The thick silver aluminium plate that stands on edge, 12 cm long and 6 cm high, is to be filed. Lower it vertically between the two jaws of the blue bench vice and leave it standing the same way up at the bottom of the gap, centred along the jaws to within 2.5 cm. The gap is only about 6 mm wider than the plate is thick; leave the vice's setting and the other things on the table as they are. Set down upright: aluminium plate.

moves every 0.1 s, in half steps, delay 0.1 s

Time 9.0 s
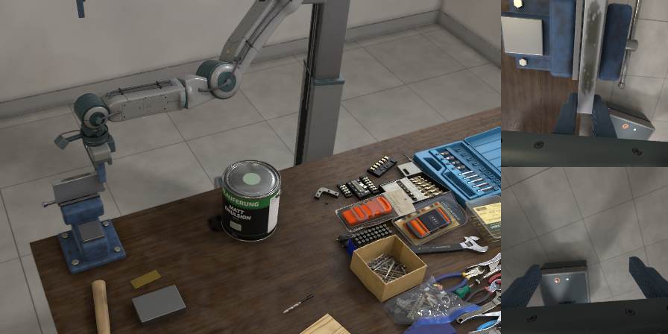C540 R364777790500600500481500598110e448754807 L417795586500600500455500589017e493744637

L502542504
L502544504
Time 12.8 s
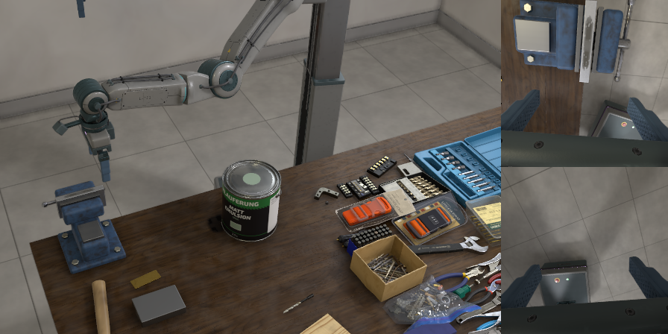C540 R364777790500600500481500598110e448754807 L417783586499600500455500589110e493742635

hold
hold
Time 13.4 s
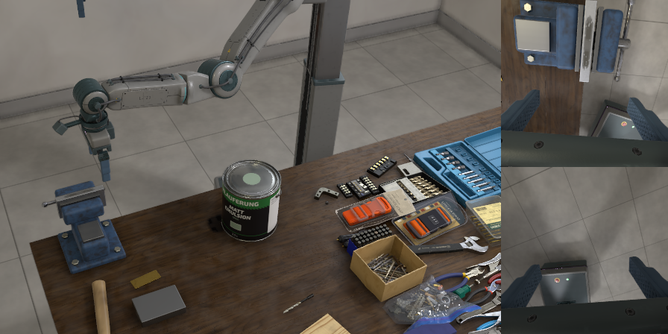C540 R364777790500600500481500598110e448754807 L417783586500600500455500589110e493742635

hold
hold
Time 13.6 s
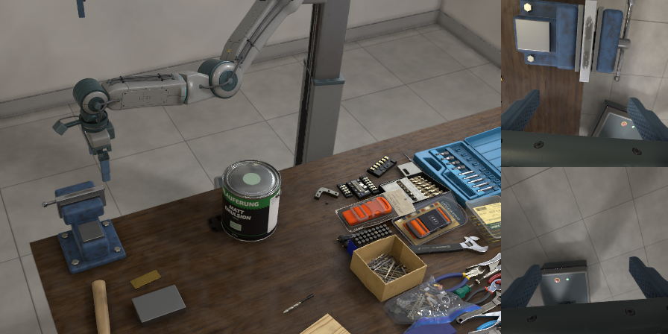C540 R364777790500600500481500598110e448754807 L417783586500600500455500589110e493742635

done
